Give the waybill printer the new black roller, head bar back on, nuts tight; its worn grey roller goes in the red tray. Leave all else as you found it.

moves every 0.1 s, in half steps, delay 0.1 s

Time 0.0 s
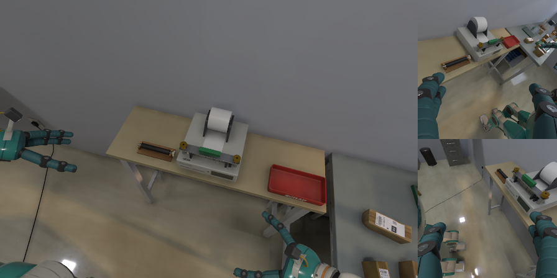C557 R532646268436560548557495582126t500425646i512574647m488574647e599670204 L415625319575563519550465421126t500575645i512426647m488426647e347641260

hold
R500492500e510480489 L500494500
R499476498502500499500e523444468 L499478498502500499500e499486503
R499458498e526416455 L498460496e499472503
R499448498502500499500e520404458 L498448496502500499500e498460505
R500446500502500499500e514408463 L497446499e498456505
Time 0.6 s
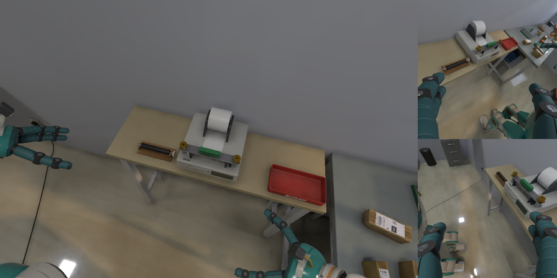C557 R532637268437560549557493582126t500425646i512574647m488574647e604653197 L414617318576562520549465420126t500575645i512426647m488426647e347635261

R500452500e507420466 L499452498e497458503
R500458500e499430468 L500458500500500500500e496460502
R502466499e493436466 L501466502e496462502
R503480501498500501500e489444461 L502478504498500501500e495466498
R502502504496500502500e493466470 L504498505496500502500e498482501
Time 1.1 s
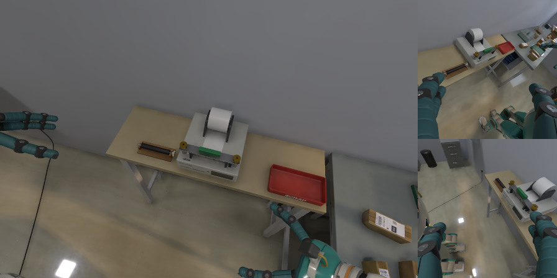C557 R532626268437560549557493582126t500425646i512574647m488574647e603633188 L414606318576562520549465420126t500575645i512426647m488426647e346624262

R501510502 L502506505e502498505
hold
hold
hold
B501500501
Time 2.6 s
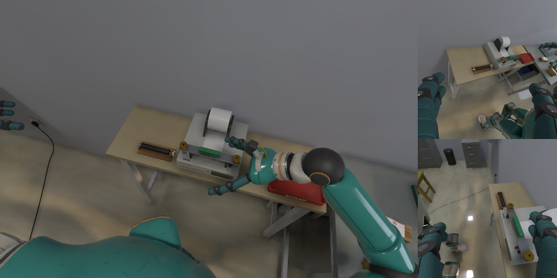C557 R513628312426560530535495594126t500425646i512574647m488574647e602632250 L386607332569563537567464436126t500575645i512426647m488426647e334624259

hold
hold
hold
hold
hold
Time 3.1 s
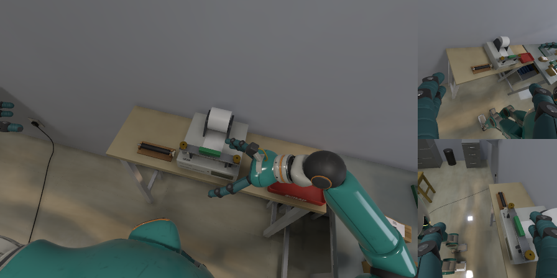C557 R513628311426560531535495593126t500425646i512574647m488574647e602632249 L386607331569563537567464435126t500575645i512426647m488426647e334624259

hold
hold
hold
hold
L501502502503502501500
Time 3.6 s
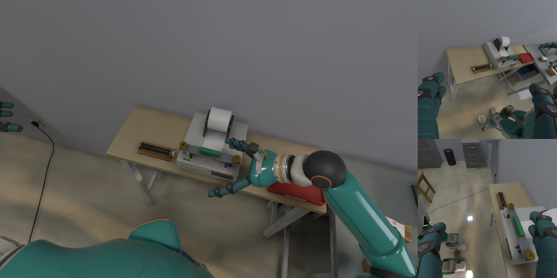C557 R513628311426560531535495593126t500425646i512574647m488574647e602632249 L386607331569563537567465435126t500575645i512426647m488426647e334624259

L503508503504506505500
L505514506508510507500
L509520511513514509500
L513526514517520512500e507520521
L516530515520526515500e509522524
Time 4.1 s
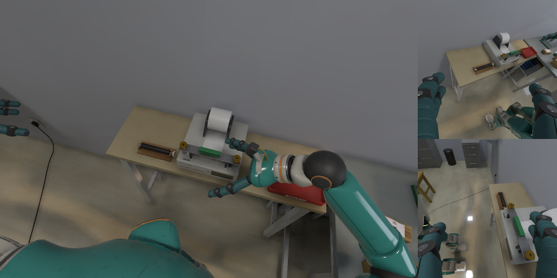C557 R513628311426560531535495593126t500425646i512574647m488574647e602632249 L388612333568564535561476425126t500575645i512426647m488426647e335626262

L521536517523530516500e510520526
L526540519526534519500e511520528
L531544521530538522500e512522532
L536542521535542524500e516524535
L541546523536548525500e518526540
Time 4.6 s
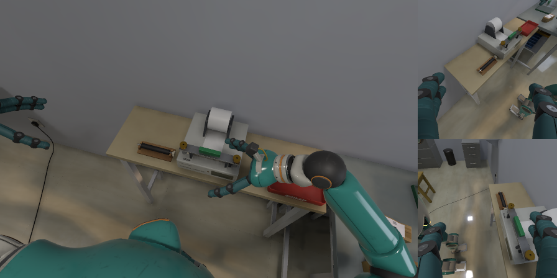C557 R513628311426560531535495593126t500425646i512574647m488574647e602632249 L397624339566569529528512405126t500575645i512426647m488426647e338632270

L545546521538552526500e522526543
L549546522540556526500e523522545
L553542520541560527500e523520547
L557540518543562527500e526518548
L560536517545564526500e528516547
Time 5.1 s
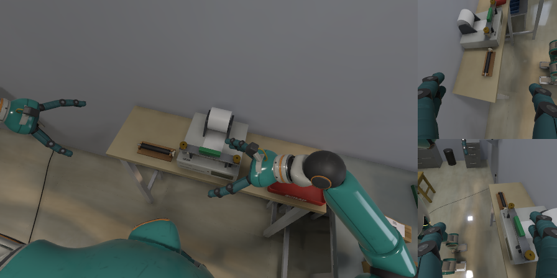C557 R513628311426560531535495593126t500425646i512574647m488574647e602632249 L412636345562576520468548419126t500575645i512426647m488426647e344638283

L561536514545564526500e529514548
L562532511545566526500e530512548
L561528509542566525500e532510547
L558522507541564523500e531504545
L556524503539562522500e530504541
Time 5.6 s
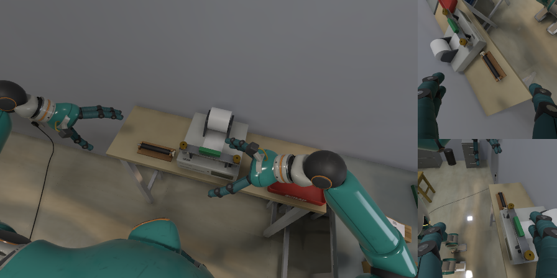C557 R513628311426560531535495593126t500425646i512574647m488574647e602632249 L428645347555582516421557478126t500575645i512426647m488426647e353641296

L552518503538560520500e529502540
L547512503535556519500e527498536
L545512502532550518500e526498532
L538510500529544515500e524496529
L532510499524538513500e520498524
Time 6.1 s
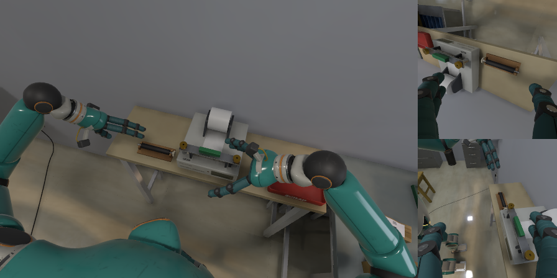C557 R513628311426560531535495593126t500425646i512574647m488574647e602632249 L440648347548586516415542530126t500575645i512426647m488426647e360641306

L526506499518534511500e516496521
L520502500516526510500e514496516
L515502500511518506500
L508502499506510504500
L502502499503504501500
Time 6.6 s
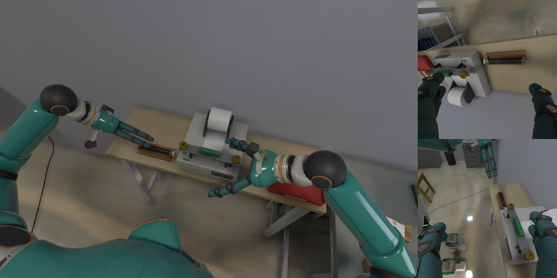C557 R513628311426560531535495594126t500425646i512574647m488574647e602632249 L445649347545588517421530554126t500575645i512426647m488426647e363640310

hold
L500500500
hold
Rt500502500i500498500m500498500 L502500499500502500500t500497500i500503500m500503500
R502512504493506494500t500511500i500489500m500489500 L515502500510520508500t500489500i500511500m500511500
R503526507486512489500t500512500i500488500m500488500 L534506498525542517500t500488500i500512500m500512500
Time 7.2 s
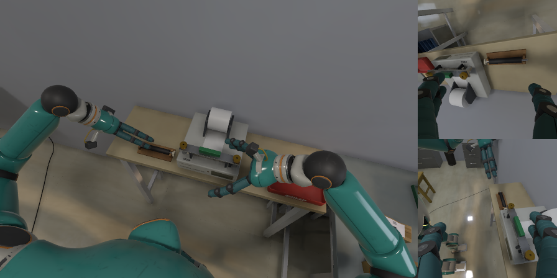C557 R513629311428562531537496593124t500429646i512570647m488570647e602631249 L446649347545588518424526560124t500571646i512430647m488430647e364639311

R506532513483516486500t500511499i500489499m500489499 L543506498531554521500t500489500i500511500m500511500
R508536514481520482500t500508499i500490499m500490499 L544506495532558523500t500492500i500511500m500511500
R511536515483524481500t500506500i500489500m500489500 L541504494534558522500t500494500i500511500m500511500
R511534515485526481500t500506500i500488500m500488500 L541502494534556522500t500495500i500511500m500511500
R513530514485526481500t500506500i500488500m500488500 L540500495533556524500t500495500i500511500m500511500
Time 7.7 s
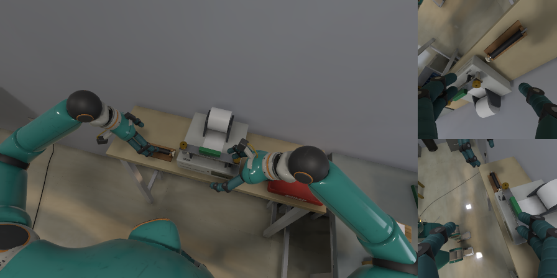C557 R516640315448579532556504583089t500444646i512550647m488550647e601626255 L459651346536590525471485595090t500557646i512450647m488450647e372635320

R516528515487526482500t500507500i500495500m500495500 L537500494531556525500t500493500i500504500m500504500e537486529
R518526516489528481500t500508500i500495500m500495500 L537500494531556525500t500492500i500504500m500504500
R518522516492530482500t500508500 L536498492531556525500t500491500i500504500m500504500
R518518516494530483500t500499500i500497500m500497500 L534496493532556527500t500501500i500502500m500502500
R520516515494530483500t500512500i500486499m500486499 L533498491532554527500t500488499i500513499m500513499
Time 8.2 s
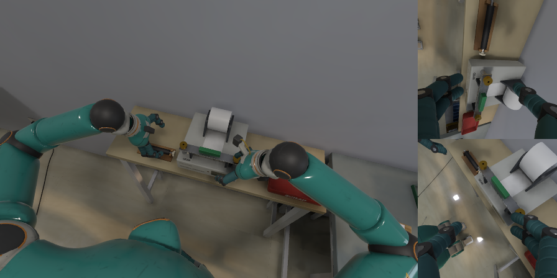C557 R521646319469588535575500566074t500452646i512544647m488544647e599622262 L467651345530589534524459588075t500548646i512456647m488456647e382629327

R523514516497530484500t500503500i500499500m500499500 L532496492532554527500t500498500i500501500m500501500
R523510516500532485500t500501500i500501500m500501500 L530496493531554530500t500497500
R523506516501532484500t500498499i500506500m500506500 L530494493532554532500t500501500
R524504518503532483500 L529494491532554532500i500498500m500498500
R521502517506530484500t500501500i500502500m500502500 L527492492533552533500
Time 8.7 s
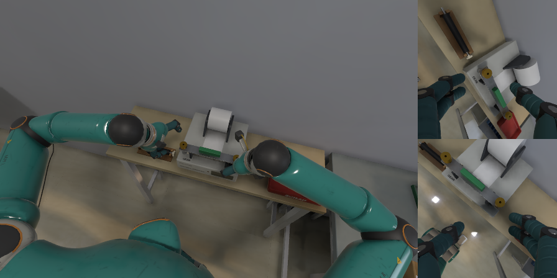C557 R528649324495591541590487541070t500455645i512542646m488542646e595619269 L476649343526585546574452547069t500544646i512457647m488457647e391621333

R519498513508528488500 L524492494530550532500e528450518
R515498509506518493500 L515494495521534521500e516458510
L505498498509512509500
hold
hold
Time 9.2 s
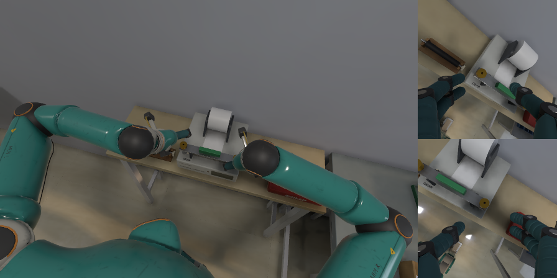C557 R531649326506590544594480527070t500456646i512543646m488543646e594618272 L479648342524581553590460519069t500544646i512457647m488457647e396614336

R497514521482524504500t500502500i500497500m500497500e479480531 L507516516477494508500t500498500i500502500m500502500
R493530543465550509500t500511500i500489500m500489500e458464558 L515534533455488516500t500489500i500511500m500511500e527478507
R495536553460560514500t500512500i500488500m500488500e452476559 L517542543443484519500t500488500i500512500m500512500e540478510
R496538550462560517500t500511500i500489500m500489500e455488547 L517542543440484518500t500492500i500507500m500507500
R497534546466556522500t500510498i500492499m500492499e464492536 L516538535446486516500t500489497i500509498m500509498
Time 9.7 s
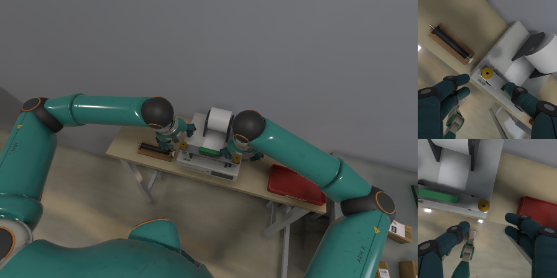C557 R530657335509599513599492490048t500467646i512532647m488532647e584613283 L482657349508598519590485540049t500533646i512467647m488467647e404612338

R498526538474548521500t500503500i500498500m500498500e471502524 L513530529457488513500t500497500i500504500m500504500
R499518522486528513500t500512497i500491498m500491498 L507520516476492506500t500488497i500509498m500509498
Rt500499501i500500501m500500501 Lt500478493i500518496m500518496
L498500501500500500500t500502501i500499501m500499501
Li500494502m500494502
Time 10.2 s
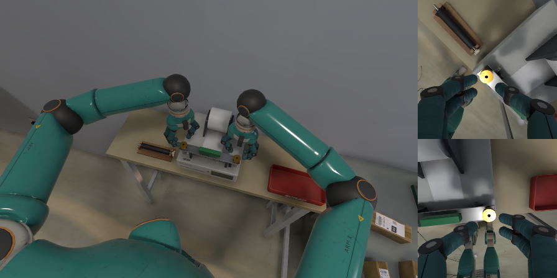C557 R529660340501600499595499469037t500473645i512527646m488527646e580614287 L484661353501600498588500547017t500516641i512481644m488481644e411614338

R502500499500500500500i500502500m500502500
L500500500
R500500500t500499500
R501514502t500503499i500497499m500497499 L498512501t500499500i500501500m500501500
R506538504t500508498i500494499m500494499 L500536504502500499500
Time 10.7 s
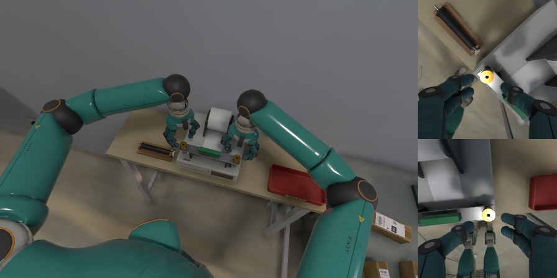C557 R530661340501600499595499468041t500471645i512529646m488529646e580614287 L484662353501600499588499547040t500529646i512471647m488471647e411614338

R506550504501500502500t500503500i500498500m500498500 L500548504
R503542503t500499501 L501538502
R500526500500500500500t500503501i500496501m500496501 L500522500t500495500i500506500m500506500
R499512498 L499512498501500502500
R500504500t500505500 L500506500t500495500i500506500m500506500
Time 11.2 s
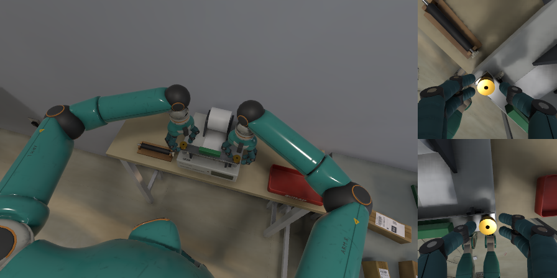C557 R530670341500600499595500468028t500478645i512523647m488523647e580619285 L484671353501600500588499547030t500524646i512477647m488477647e410619338

Rt500505500i500495500m500495500 Lt500495500i500506500m500506500
Rt500505500i500494500m500494500 Lt500495500i500506500m500506500
Rt500500499 Lt500495500i500506500m500506500
Rt500499500i500494500m500494500 Lt500495500i500506500m500501500
Ri500494500m500499500 Lt500499499i500501499m500502499
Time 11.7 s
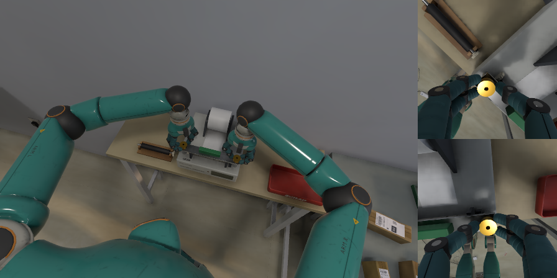C557 R531670341500600499595500468021t500479645i512516647m488518647e580619285 L484671353501600500588499547020t500520646i512483647m488481647e411619338

Ri500494500m500500499 Lt500484493i500512495m500513495
Rt500508498i500495498m500493498 Lt500473486i500521490m500523490
Rt500523490i500484492m500481492 Lt500471485i500523490m500525490
R497500499500474500500t500530485i500478489m500475489 L500498500499474498500m500524490
R499500498500428500500 L499498498499428498500t500469483i500523489m500527488
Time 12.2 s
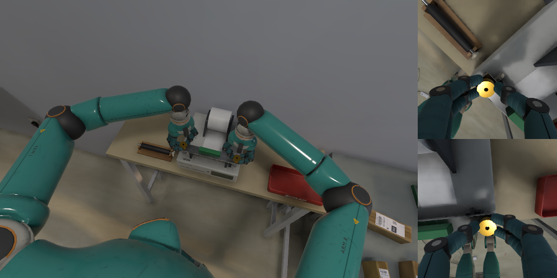C557 R531671341500600499597500476016t500481645i512513646m488516646e580619285 L484671353501600499584500554016t500517645i512486646m488482647e410619337

R498498496500396500500t500529484i500478489m500474488 L501498497500398500500t500467480i500525487m500530485
R500498496500386500500t500532481i500475487m500471486e506484499 L502498499500388500500t500464477i500527486m500533483
R502498495498384501500t500535479i500472485m500468484 L502498499499386498500
R505498496498386501500t500536477i500471484m500467483 L502496499499384498500
R505498496500386500500 L504496498499384498500i500523488
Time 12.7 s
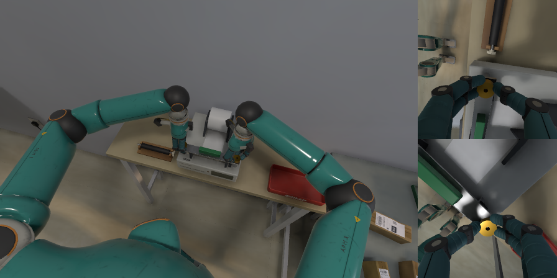C557 R530671341500600500562500578013t500482644i512509645m488516646e581616286 L483671353501600499486502599013t500516644i512489645m488482647e410623337

R506498495500384500500i500476486m500466482 L504496500502384499500m500534482
R509498496498386501500 L505498502500386500500e504508498
R510498498498386501500e505484498 L506496504500386500500e499488503
R511498500500386500500 L504496505502384499500
R512498501500386500500 L504496505502384499500e499500498
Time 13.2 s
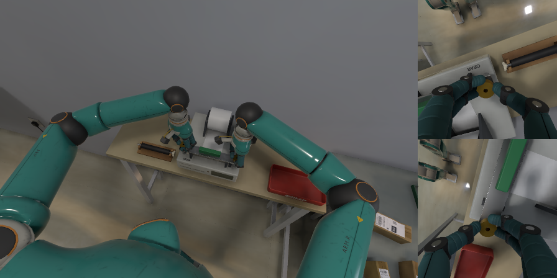C557 R530671340499600500460500592013t500483644i512509645m488516646e582614285 L483671352501600499406501535013t500516644i512489645m488482647e410624336

R512498503500386500500 L503496507499384498500
R511498506499386498500 L501498508499384498500e499488503
R512498508499386498500 L501498508500384500500e499488503
R510498508500386500500 L500498509500384500500e503502501
R509496511502386499500 L498498510500384500500e502506499
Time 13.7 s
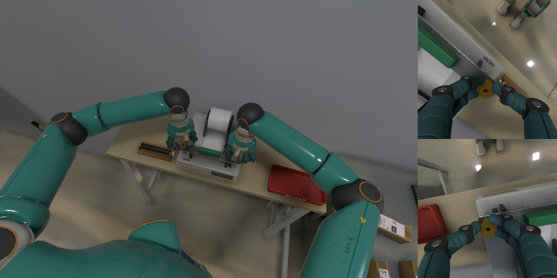C557 R531671339499600499400499508013t500483644i512509645m488517646e582613285 L484671352502600499425501434013t500516644i512489645m488482647e411625336

R508496512502386499500 L497496508498384501500e499492503
R505496511502386499500 L495496509498384501500
R503496512502386499500 L494498507498384501500m500535481
R500496511502384499500 L494498505500384500500e498496501
R498496510502384499500 L494498505500384500500e495484502
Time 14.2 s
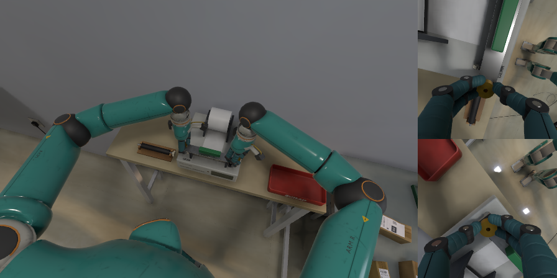C557 R531671340499600498438498422013t500483644i512509645m488517647e582612285 L485671352502600500512500401013t500516644i512489645m488482647e412625336

R496496511502386499500 L493498503498384501500e498494501
R495496509503386501500t500535479i500477488m500464481 L492498501497384499500e499508498
R494496505503384501500t500519492i500488495m500480493 L491498500497384499500t500481491i500512495m500519492
R493496503503384501500t500499500i500499500m500499500e499490503 L493498499497384499500t500499500i500501500m500501500
R492496501503410501500t500498500i500501500m500501500 L494498496498410501500t500501500i500499500m500499500
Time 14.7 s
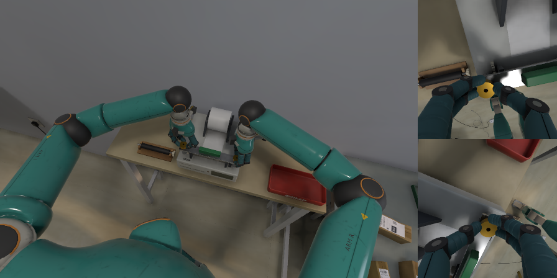C557 R531671341500600498540499408014t500482644i512510646m488518647e582610286 L484671354502600500594498465015t500517644i512489645m488481647e412627336

R494498501503456501500t500497500i500502500m500502500 L496498495498456501500t500502500i500498500m500497500
Rt500497499i500503499m500503499 Lt500502499i500497499m500496500
Rt500493500i500510499m500506499 L498500495500500500500t500506500i500490500m500494500
Rt500493501i500513500m500506499 Lt500507500i500487500m500496500
Rt500497502i500514501m500504500 Lt500507501i500487501
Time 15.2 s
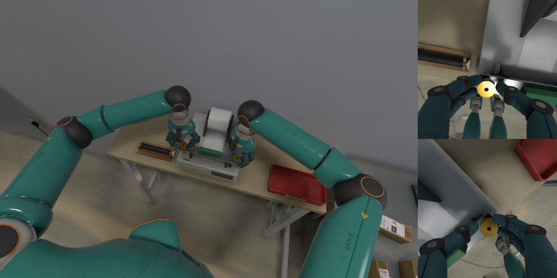C557 R531670341499600499557500418030t500475644i512520645m488524647e582610286 L484671353501600500599499484029t500524645i512480645m488476647e412628336

Rt500499501m500501500 Lt500502501i500493501
R500498500500528500500i500502501 L498498501500526500500i500499501
R500494500499574498500i500498500 L497494499500574500500
R501492497499606498500 L499490498503606501500
R501490497500616500500 L499488498503614501500
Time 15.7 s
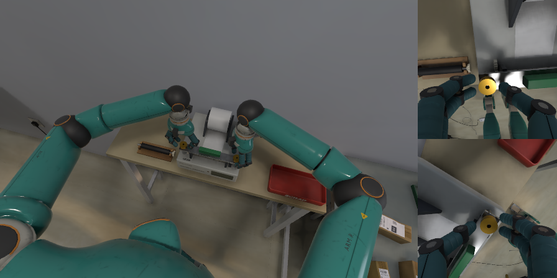C557 R530669341500600499512499401034t500474645i512526646m488526647e581610286 L484670353501600500580499440034t500526646i512474647m488475647e411626336

R502490499500618500500i500499500e503494497 L499490498500616500500e494474505
R503492501500618500500e502492499 L500492500500616500500
R502494499500618500500e502498499 L498494501503616501500
R501498497500618500500 L498498501503616501500
R500498500499618498500 L498496501500616500500
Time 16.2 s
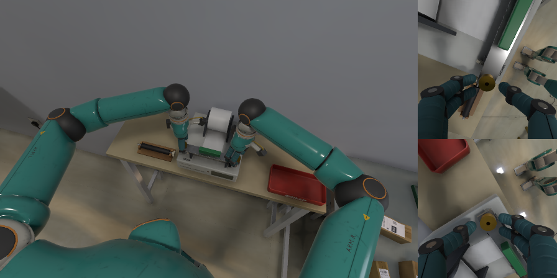C557 R531667341499600500411499455034t500474645i512525646m488525647e582610285 L483668352502600500473500404034t500526646i512475647m488475647e410620337

R500500500499618498500 L498500501501616502500
R499500498500618500500e501500497 L498500501503618501500
R499500498500618500500 L500498500501618502500
R499500498500620500500 L501498502501616502500
R499502498500618500500 L501502502500616500500
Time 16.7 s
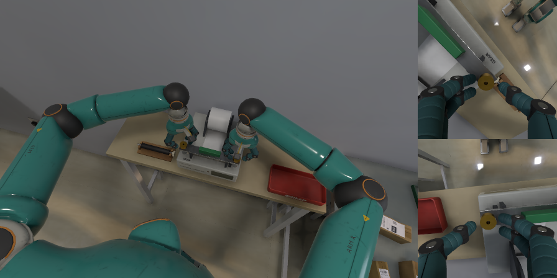C557 R531668340500600499414500552034t500474645i512525646m488525647e582611285 L483668353501600499404501471034t500526646i512475647m488475647e410617338

R500498500500618500500 L499500503500616500500
R499500498500618500500e500500500 L499500503503616501500
R499500498500618500500 L501500502503616501500
R498498501500618500500 L503498501501616502500
R498502501499618498500 L502500499501616502500e499486503
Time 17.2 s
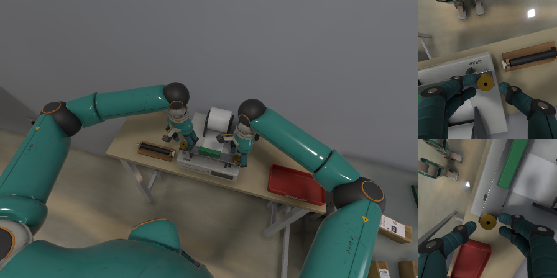C557 R530668340500600499520501598034t500474645i512525646m488525647e582612285 L483668353501600499439501579034t500526646i512475647m488475647e410615338

R498504501499618498500 L500504500502618499500
R498504501500618500500 L501504502502618499500
R501506502502618499500e500506500 L503506501501616502500
R501508502500618500500 L502508499501616502500
R500510500500618500500 L502510499503616501500
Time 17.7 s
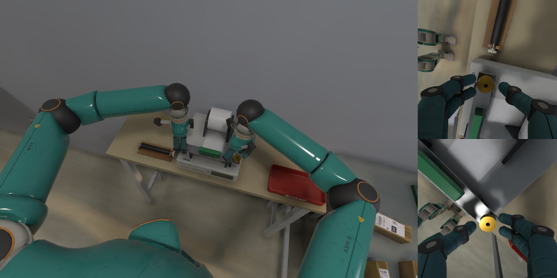C557 R530669340500600499594500535034t500474645i512525646m488525647e581615286 L484670353501600499533500594034t500526646i512475647m488475647e410613338

R498508501500618500500t500504500i500496500m500495500 L500508500503616501500t500495500i500505500m500505500
R499504503500618500500e497506499 L500504500501616502500
R501500502500592500500t500504500i500496500m500495500 L502500499500590500500t500495500i500505500m500505500
R500498500500544500500t500504500i500496500m500495500 L502498499500544500500t500495500i500505500m500506500
Rt500504500i500496500m500495500 Lt500495500i500505500m500506500
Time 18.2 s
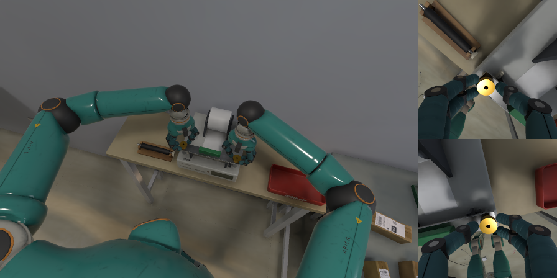C557 R530670341499600499588500452024t500479645i512521646m488520647e581617285 L484671353501600499593499537023t500520646i512480647m488480647e410613338

R500500500t500504500i500496500m500495500 Lt500495500i500505500m500506500
Rt500499500i500496500m500499500 Lt500500499i500505500m500500499
R500500500500474500500i500496500 L498500501500472500500t500498499i500501500m500503499
R500500500500426500500t500505498i500497499m500495498 L498500501499426498500t500488495i500507497m500510496
R500500500500394500500t500516494i500491496m500488495 L500500500499394498500t500478491i500513494m500517494e498500501
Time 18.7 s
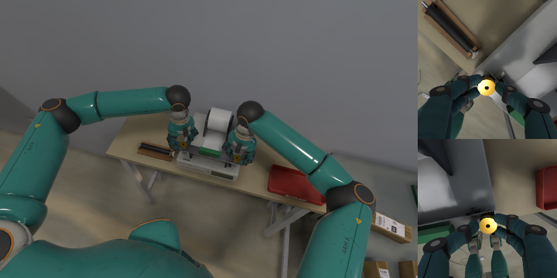C557 R530670340500600499597500476021t500479645i512517647m488518647e581617285 L484671353501600499580499560019t500519646i512484647m488482647e410613338

R499500498500384500500t500521492i500487495m500485495 L498500501499384498500
R501498497500382500500i500487495 L498500501499382498500t500481492
R502498499500382500500t500518493e504486498 L498500501497382499500m500516494
R502498499500382500500t500519492i500485495m500486495 L498500501497384499500i500513495
R502498499500384500500t500522490i500483493m500484493 L498500501498384501500
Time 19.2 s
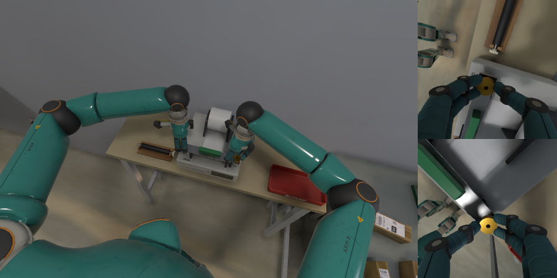C557 R530670340500600499565500576018t500481645i512517646m488516646e581614285 L483671353502600499483501599016t500517645i512484646m488483647e409615338

R502498499501384502500t500523489i500482493m500483493 L500500500498382501500t500481491i500514494m500517493
R503498501501382502500t500524489i500481492m500482493 L500500500500382500500t500478490i500516494m500519493e500504500
R503498501500382500500e502488499 L500500500499382498500t500476488i500518492m500521491
R503498501500382500500t500525488i500480491m500482492 L500500500499382498500t500475488i500519492m500522491
R501498502500382500500 L500500500499382498500
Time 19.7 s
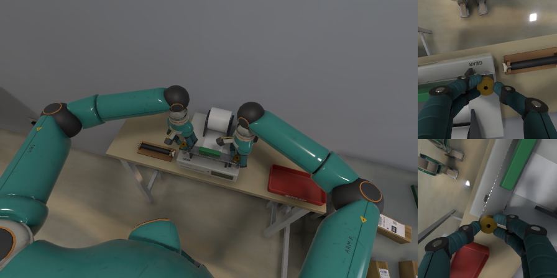C557 R531670340500600500461500592017t500482645i512517646m488516646e582613285 L483671353501600499404502528016t500517645i512484646m488483647e409617338

R501498502500382500500 L501500502497382499500
R501498502500382500500 L501500502497382499500
R501498502500382500500e501488502 L499500503500382500500
R501498502500382500500 L499500503500382500500e502506499
R501498502500384500500 L499500503500382500500
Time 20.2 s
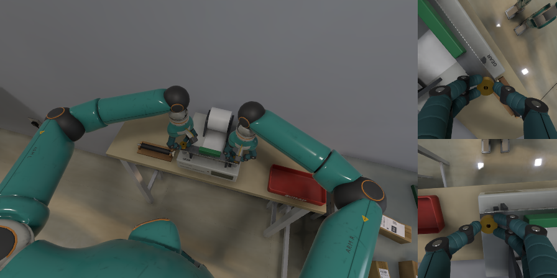C557 R531670340499600500400499505017t500483645i512517646m488516646e582611285 L483671352502600499432501426015t500517645i512484646m488483647e410620337

R501498502500384500500 L499500503499382498500
R500498500499382498500 L499500503499382498500
R498498501499382498500 L499500503498382501500
R498498501500382500500e499492503 L497500503498382501500e504510498
R500498500500382500500 L496500502500382500500e498498501
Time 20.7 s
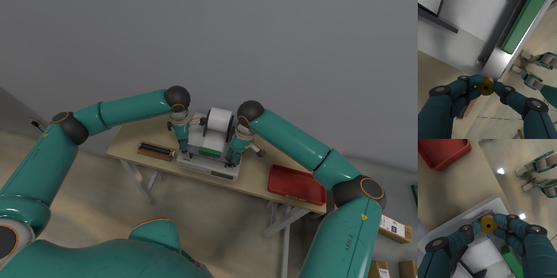C557 R531670341500600499451499413017t500483645i512517646m488516646e582610286 L484670352502600499536499407015t500517645i512485646m488483647e411624336

R500498500500382500500 L496500502500382500500e496490502
R500498500500382500500t500513495i500489496m500491497 L496500502497382499500t500487494i500510496m500511496
R500498500500382500500t500501500i500500501m500499500 L496500502497382499500t500499500i500500501m500500501
R500498500500410500500t500499500i500501500m500501500 L498500501498408501500t500501500i500498500m500498500
R500500500500456500500t500497500i500502500m500502500 L497500499500456500500t500502500i500497500m500497500
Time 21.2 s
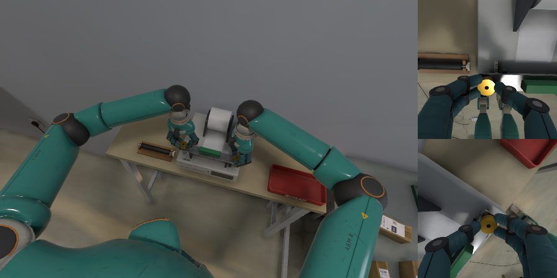C557 R530670341500600499550499413020t500481645i512519647m488517647e581609286 L484670353502600499599498484019t500519646i512484647m488482647e412625336

Rt500497499i500503499m500503499 Lt500502499i500496499m500496499
R500500500t500494500i500506500m500507500 Lt500506500i500492500m500493500
Ri500505500m500508500 Lt500506499i500492500
Rm500505500 Lt500505500i500495500m500496500
Rm500502500 Lt500502500i500498500
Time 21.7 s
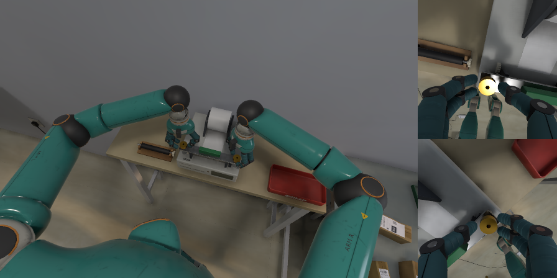C557 R530670341500600499554499416033t500475645i512525647m488525647e581609286 L484670353502600500599498488034t500526645i512475646m488475647e411626336

R500498500500526500500 L500498500500526500500e500488504
R502496499500574500500 L500496500501574502500t500499500
R502494499500606500500e502494499 L500494500501606502500
R503492501500616500500 L502490499502616499500
R503490501500618500500 L500490500502618499500
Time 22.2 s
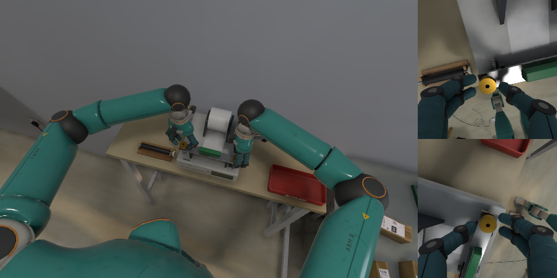C557 R531668341499600499477499403034t500474645i512525647m488525646e582608286 L484669353502600500560499420034t500526645i512475646m488475647e411622337

R502492499499618498500 L497492499501618502500
R502494499499618498500 L497494499501618502500
R500498500500618500500e502498499 L498498501500618500500
R499500498500616500500 L500498500502616499500
R499500498500618500500 L500498500503618501500e496482502
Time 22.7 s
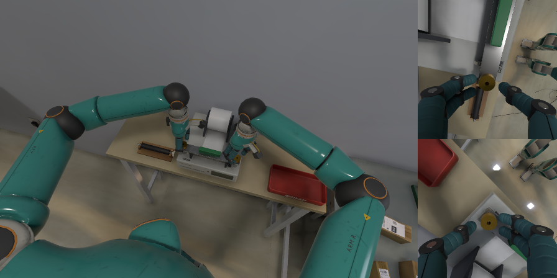C557 R531667341500600499406499467034t500474645i512525647m488525646e582609286 L483668353502600499465500406034t500526645i512475646m488475647e410619338

R499500498500618500500 L498500501503618501500
R501500497500618500500 L499500503501618502500
R499502498500616500500 L499502503501618502500
R500500500500616500500e501498502 L501498502500616500500
R499498498500618500500 L500498500500618500500
